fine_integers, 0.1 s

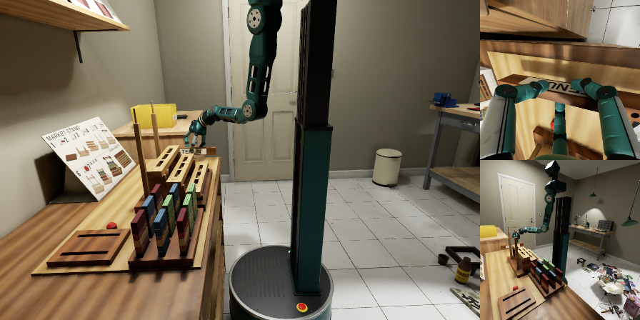R 455 -239 72, 37 3 -93, -85 42 -33, 33, tips 0 -29 150, 26 15 154, -13 8 152. Base. Camera 132 1127 472, 5 -95 -32, -100 -4 -3
45541,-23856,7241,-15129,23479,-2549,3271,0,-2927,14997,2550,1472,15388,-1320,762,15180,0,0,0

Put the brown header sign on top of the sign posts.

46898,-21078,10938,-16382,22468,-2429,1785,0,-2627,14885,2225,1287,15251,-53,81,14450,2,0,-3
